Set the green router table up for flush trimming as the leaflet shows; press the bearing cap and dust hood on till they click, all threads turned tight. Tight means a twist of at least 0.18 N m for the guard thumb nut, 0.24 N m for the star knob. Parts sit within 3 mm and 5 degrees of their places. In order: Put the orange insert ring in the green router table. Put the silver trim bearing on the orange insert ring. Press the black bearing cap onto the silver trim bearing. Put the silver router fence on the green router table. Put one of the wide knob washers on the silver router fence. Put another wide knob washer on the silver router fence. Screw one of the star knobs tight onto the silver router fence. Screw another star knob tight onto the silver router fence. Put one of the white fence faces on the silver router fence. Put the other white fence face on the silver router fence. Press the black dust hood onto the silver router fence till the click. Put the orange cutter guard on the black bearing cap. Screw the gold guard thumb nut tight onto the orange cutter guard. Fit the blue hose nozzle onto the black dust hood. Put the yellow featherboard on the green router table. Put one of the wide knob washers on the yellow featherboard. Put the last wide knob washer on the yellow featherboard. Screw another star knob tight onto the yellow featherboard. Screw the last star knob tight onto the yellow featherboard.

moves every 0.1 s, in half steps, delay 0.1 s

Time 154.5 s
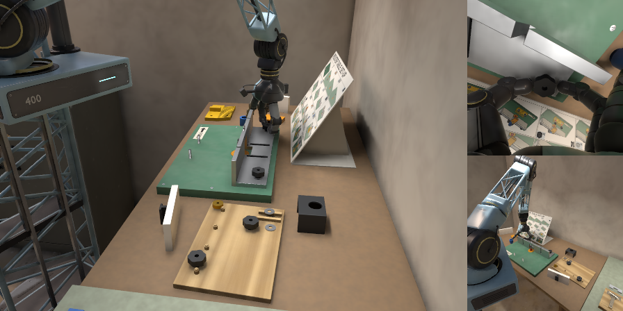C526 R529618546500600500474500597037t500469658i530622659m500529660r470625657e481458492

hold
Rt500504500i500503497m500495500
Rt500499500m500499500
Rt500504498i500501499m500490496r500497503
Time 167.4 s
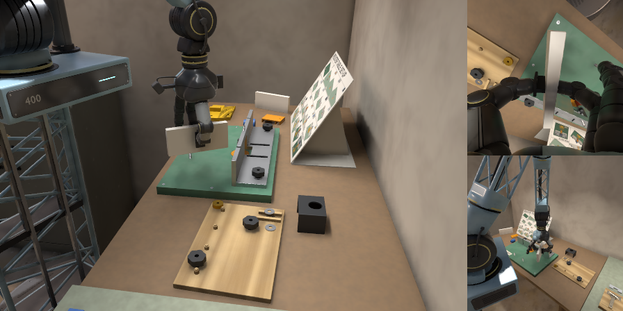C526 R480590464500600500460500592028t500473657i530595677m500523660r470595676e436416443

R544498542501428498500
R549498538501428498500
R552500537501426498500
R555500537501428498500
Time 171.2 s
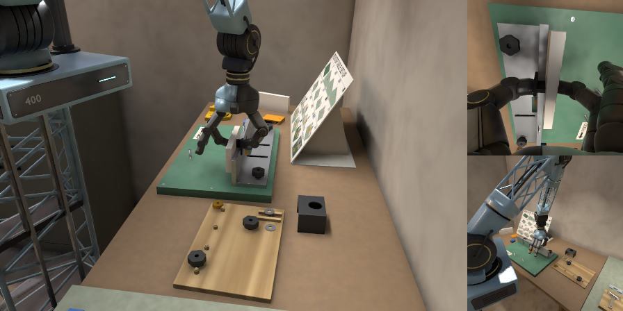C526 R502605479497600499401497515027t500473657i530595677m500523660r470595676e461439432

R500510500i500500499m500479489r500499500
R500510500
R500508500
R500508500
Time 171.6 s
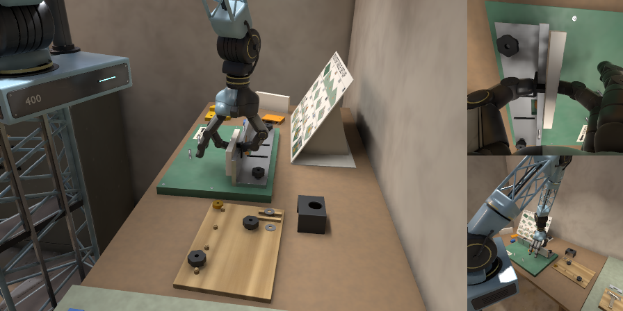C526 R502607479497600499401497515027t500473657i530594676m500523660r470594676e463440433

R500510500
R500510500
R500510500
R498510499
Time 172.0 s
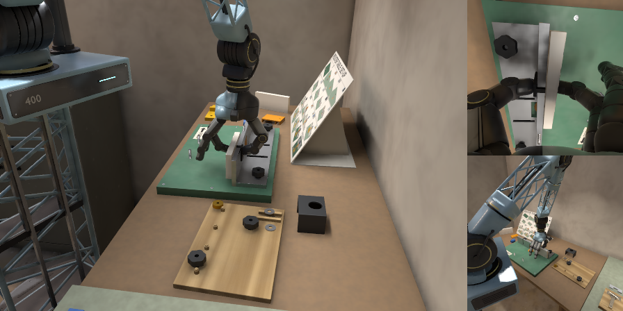C526 R502609479497600499401497515027t500473657i530595676m500523660r470594676e464441434

R498510499
R500510500
R500510500
R500510500
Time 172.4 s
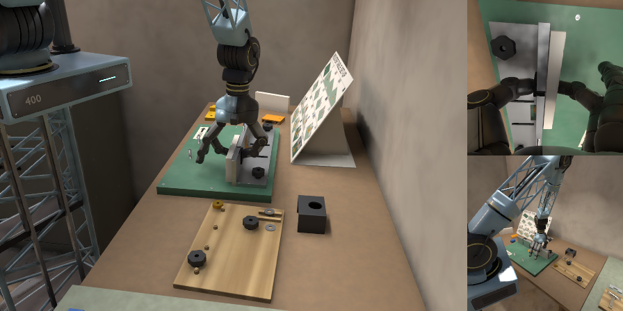C526 R502612479497600499401497515027t500473657i530595676m500523660r470594676e466443434

R500506500
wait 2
R500500500t500509497m500484492
Rt500503499m500494498
Rt500499500m500499500
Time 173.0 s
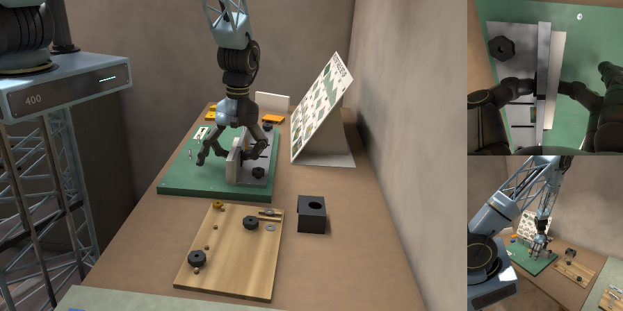C526 R502613479497600499401498515029t500472657i530595676m500524660r470594676e467444435

Rm500501500
Rt500499500
Rt500499500
Rt500497500i500502499m500502500r500502499
Rt500493500i500511495m500507500r500511495
Rt500490501i500520489m500511499r500516491
Rt500494501i500520488m500507500r500521488
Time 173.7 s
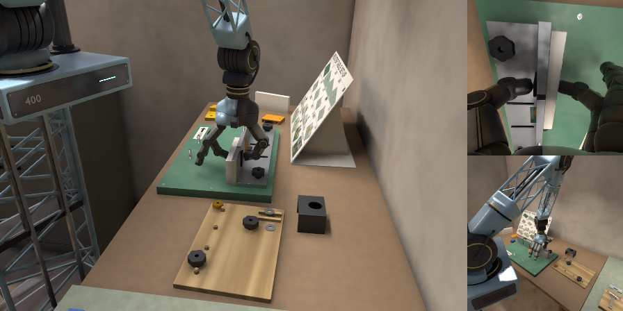C526 R502613479497600499401497515039t500467657i530601673m500529660r470600673e467444435

Rt500498501i500516489m500503500r500519487
Ri500511491r500514490
Rt500501500i500508494r500508494
R498496499i500505496
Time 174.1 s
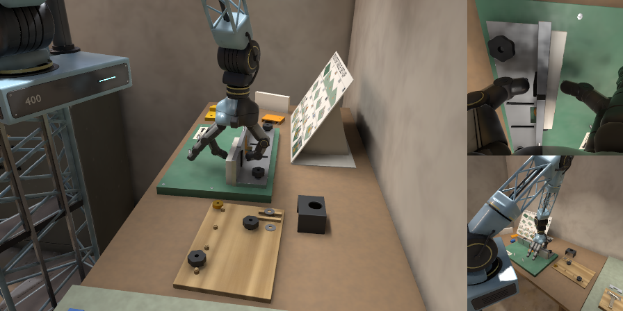C526 R502613479497600499401497515048t500463658i530620660m500534660r470622659e467444435

R498490499r500501499
R500472500i500501499r500501498
R503456507500498500500
R507440527500494500500r500504497
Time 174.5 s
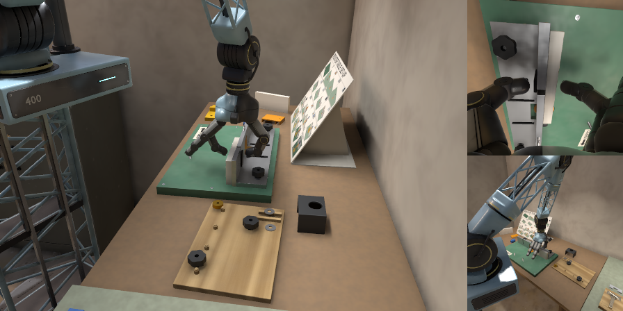C526 R502609479497600499401498515048t500464658i530624657m500534660r470622660e465442434

R514432552500488500500r500503497
R522442575500482500500r500505496
R528460591502480501500r500502498
R530476603502478501500r500501499
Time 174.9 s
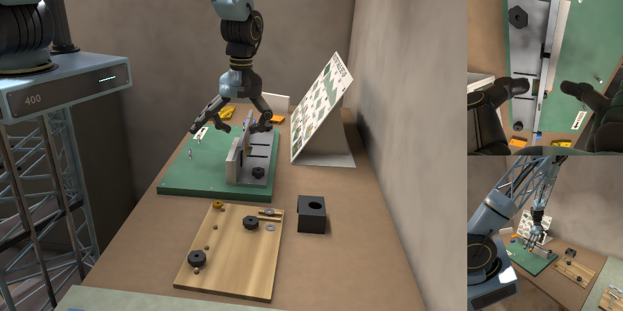C526 R505597491498600499400498505048t500464658i530625657m500534660r470624657e461437436

R530486605500478500500
R527492606500476500500
R528496604501476498500
R530500603501476498500
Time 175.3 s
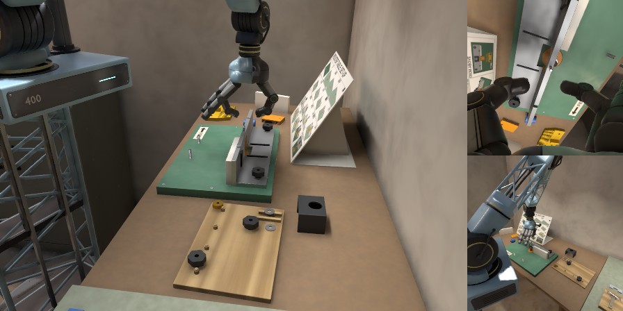C526 R511594514497600498401497488048t500464658i530625657m500534660r470625657e468441446

R530500605501478498500
R530500605501478498500
R531500604501476498500
R530500603501476498500
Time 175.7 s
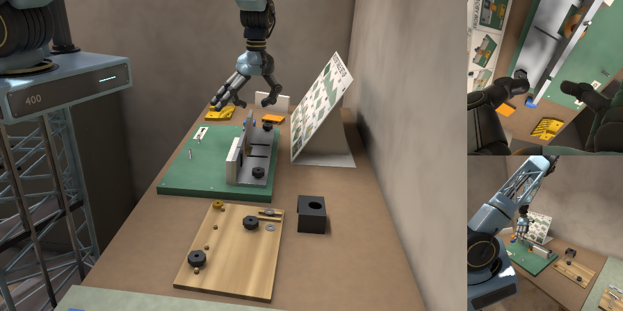C526 R517594536498600498404497471048t500464658i530625657m500534660r470625657e476449457

R528500604501478498500
R527500606501478498500
R528500604502476497500
R531500604502476497500
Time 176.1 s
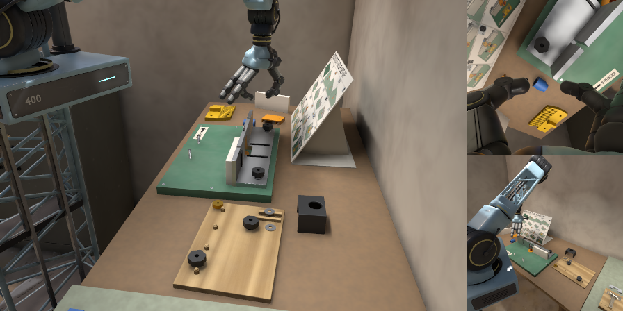C526 R523594559498600498411497455048t500464658i530625657m500534660r470625657e483458471

R531500604501478498500e524554566
R530500605501478498500
R528500604502476497500
R528498604502476497500
